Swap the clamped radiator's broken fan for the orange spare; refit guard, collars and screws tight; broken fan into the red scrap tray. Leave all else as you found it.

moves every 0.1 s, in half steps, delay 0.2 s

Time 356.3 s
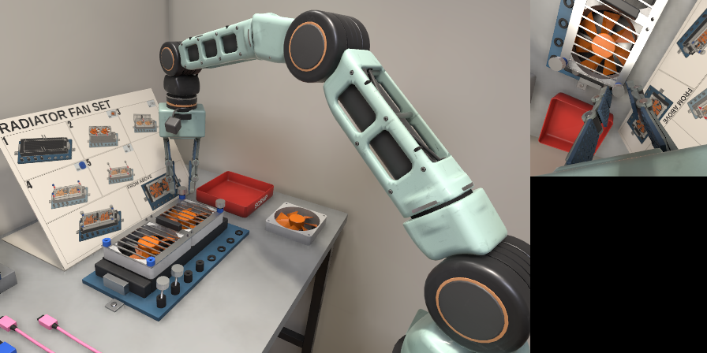C524 R458599455500600501401500486029e519512393

R500500500500608500500
R500500500501610502500e492498490
R500500500501610502500
R500500500500610500500
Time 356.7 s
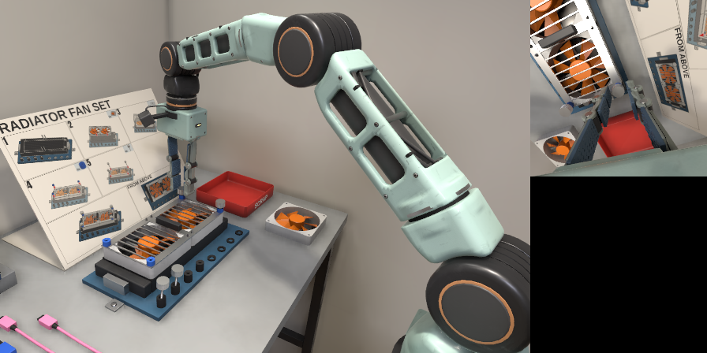C524 R458598455500600501424499565029e516513390

R499500498500610500500
R500500500500610500500
R501500502500610500500
R500500500500610500500
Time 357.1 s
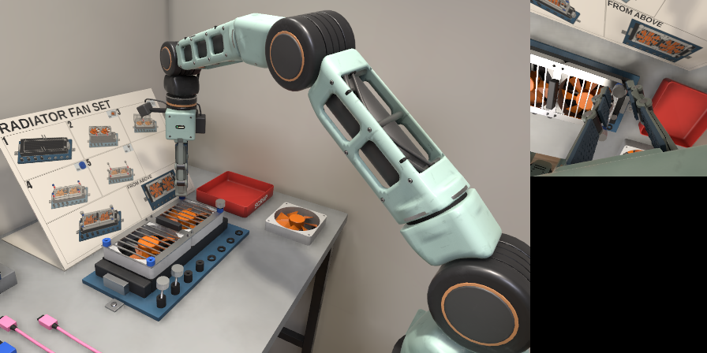C524 R458598455500600501498499600029e513513388

R500500500500602500500
R500500500500566500500
hold
hold
